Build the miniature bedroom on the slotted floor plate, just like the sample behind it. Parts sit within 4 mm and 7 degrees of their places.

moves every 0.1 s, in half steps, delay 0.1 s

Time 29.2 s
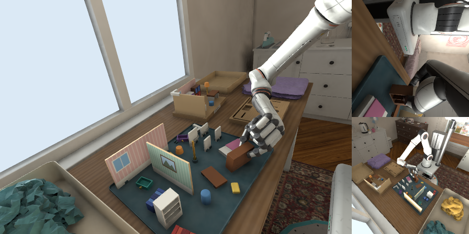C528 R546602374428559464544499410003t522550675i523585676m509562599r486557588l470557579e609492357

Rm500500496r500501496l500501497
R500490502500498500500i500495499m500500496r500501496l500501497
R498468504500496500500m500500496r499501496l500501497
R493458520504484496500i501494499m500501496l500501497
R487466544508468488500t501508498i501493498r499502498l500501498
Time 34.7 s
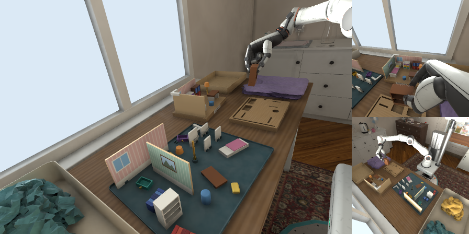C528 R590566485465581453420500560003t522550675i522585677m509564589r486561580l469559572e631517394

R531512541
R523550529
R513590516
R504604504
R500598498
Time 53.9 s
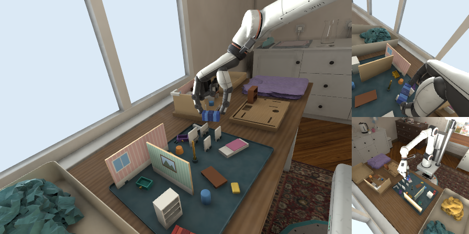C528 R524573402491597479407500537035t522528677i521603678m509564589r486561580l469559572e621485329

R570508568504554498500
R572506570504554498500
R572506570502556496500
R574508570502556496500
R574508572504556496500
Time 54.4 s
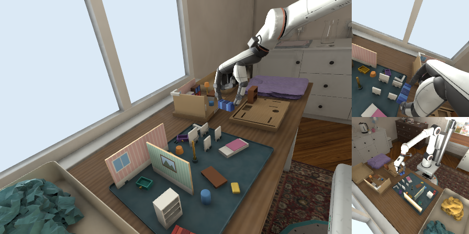C528 R543574421482597486439501580035t522528677i521603678m509564589r486561580l469559572e627485321

R572506570504556496500
R574506572502556496500
R576508574502556496500
R575508578502556496500
R576508576502554496500
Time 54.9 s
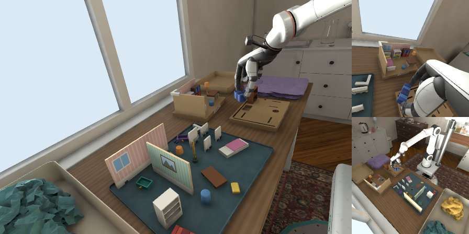C528 R564576442478597496488501599035t522528677i521603678m509564589r486561580l469559572e627485321

R577506579502552494500
R577508581502550494500
R575508580502548496500
R575508578502546496500
R575510578502544496500
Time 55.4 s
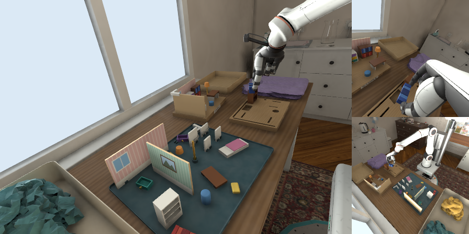C528 R585578463479598506535502594035t522528677i521603678m509564589r486561580l469559572e622485332

R573518578502540496500
R558538560502530496500
R543558543502522496500
R519564523502512496500
R504552508
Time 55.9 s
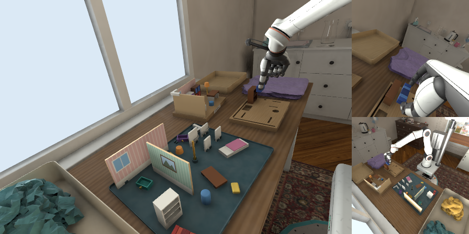C528 R601587480482598511560502580035t522528677i521603678m509564589r486561580l469559572e619488348

R498532500
hold
hold
hold
hold
R498502498
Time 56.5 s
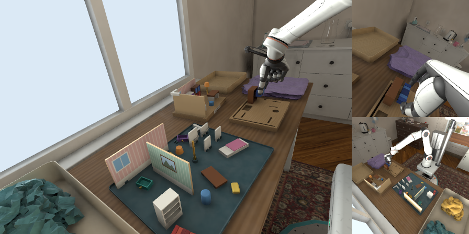C528 R601593480484598513561500579035t522528677i521603678m509564589r486561580l469559572e618489352

hold
hold
hold
R496502502500498502500
R494502504502498504500
R494502504502498504500
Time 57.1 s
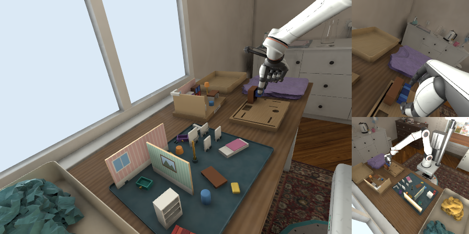C528 R600593480483598512560500580035t522528677i521603678m509564589r486561580l469559572e618489352

R494502502
R494502502
R494502502
R496502502502500502500
R498502502504500506500
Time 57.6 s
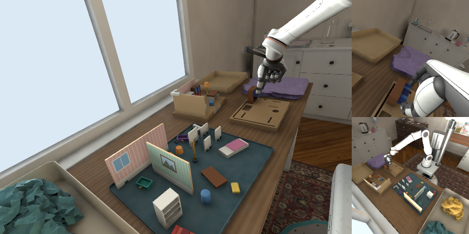C528 R598593482481597513560501580035t522528677i521603678m509564589r486561580l469559572e618490353

R500502500506500508500
R498502500508500508500
R496504502508500506500
R496504502506500506500
R496504502506500508500
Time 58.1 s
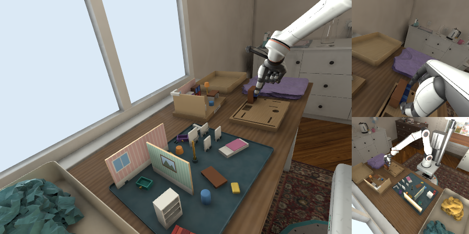C528 R597593483475595518559500580035t522528677i521603678m509564589r486561580l469559572e618489352

R496502502506500508500
hold
Rt500516497
hold
hold
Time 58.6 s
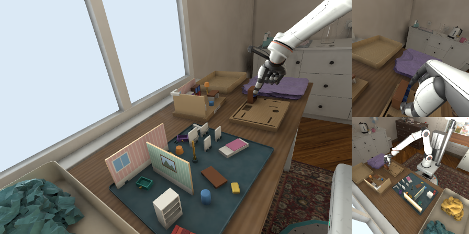C528 R596593484471593521559501580035t521528677i521603678m509564589r486561580l469559572e619489351

Rt500508499i501493499
Rt501500500i500499500
Rt500499500i500501500
Rt500498500i500501500
Rt500498500i500502500
Rt500498500i500502500
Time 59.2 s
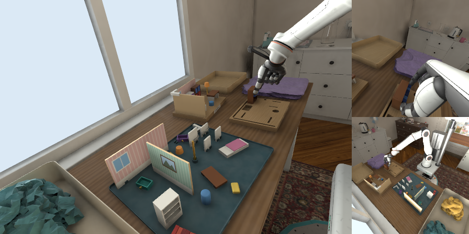C528 R596593484471593521559501580038t521526677i521605678m509564589r486561580l469559572e619489351

Rt500496500i500505500m500498506r500497504l501498504
Rt500498500m500499508r500495505l500498504
Rm500500508r500498508l501497505
Rm500500508r500499505l501499507
Rm500499507r500499505l501499505
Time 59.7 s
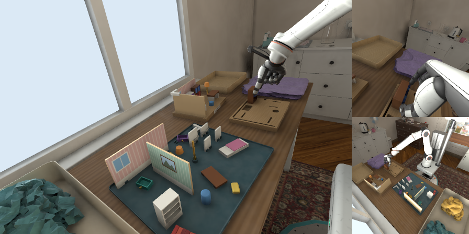C528 R596593484471593521559501580043t521522677i521610678m509563597r486557585l469556577e619489351

Rm500499505r500500503l501500505
R504502494r500500503
R512504486500502500500m500500501r500500503l500500502
R509506478m500500501r500500503l500500501
R493508468500502498500r500501502
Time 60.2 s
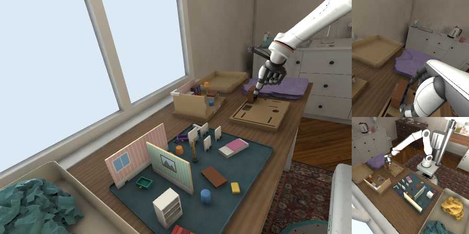C528 R597594482471593521560501580043t521522677i521611678m509562605r486556592l470556584e619489350

R479512463
R475512465500502498500
R477512473
R479510481
R486506492
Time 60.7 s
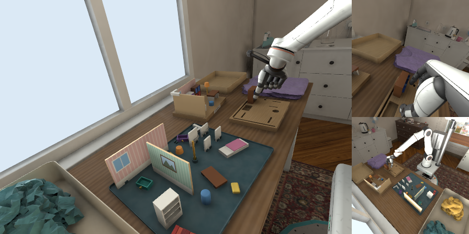C528 R593596474473594522561500579043t521522677i521611678m509562605r486557594l470556584e619488345

R490504498
R492502504
R494502504
R494502504
R494502506
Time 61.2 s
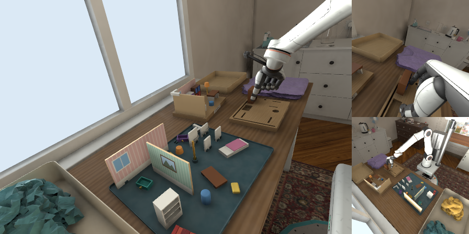C528 R590596474473594521561500579043t521522677i521611678m509562605r486557594l470556584e618488346

R494502504
R494502502
hold
R500502500
R504500496
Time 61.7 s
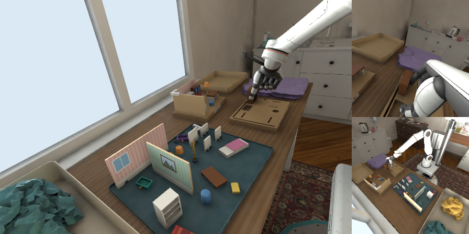C528 R588596475472594521561500579043t521522677i521611678m509562605r486557594l470556584e617488347

R508496492
R512494488
R514494486
R512494490
hold
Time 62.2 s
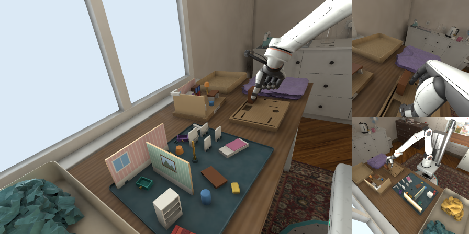C528 R591595473472594521561500579043t521522677i521611678m509562605r486557594l470556584e619487345

R502502498500500498500
hold
hold
R494482492t500497500i500502500
R489462482498496500500
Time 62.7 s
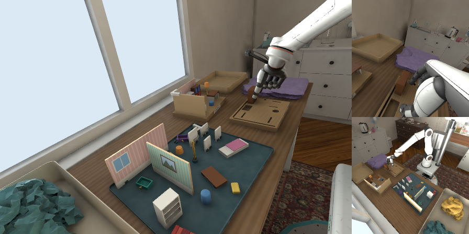C528 R592594473473594521561499579043t521522677i521611678m509562605r486557594l470556584e619487344

R475446465498490496500t500498500
R462442449496484494500
R452436436494480494500
R448438430494478494500
R442446424494476492500
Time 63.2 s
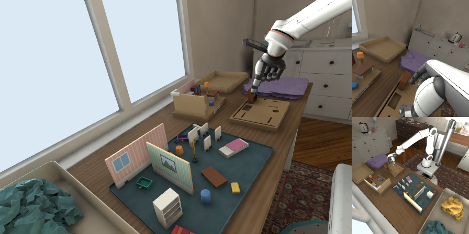C528 R584580462475595517553499585046t521520677i521612678m509562605r486557594l470556585e622485331

R438458422492474492500
R435474418492472492500
R433488414494472490500
R433498412494472490500
R431500412494470490500
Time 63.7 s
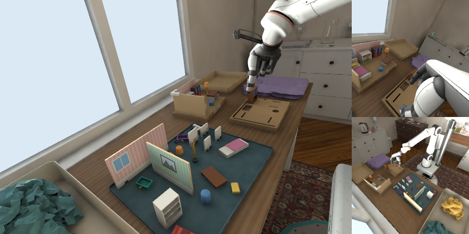C528 R568570439481598508532498595046t521520677i521613678m509562605r486557594l470556585e630486317

R431504410494468490500
R433504412494468490500
R435504412494468490500
R433504410494468488500
R433504408496468488500
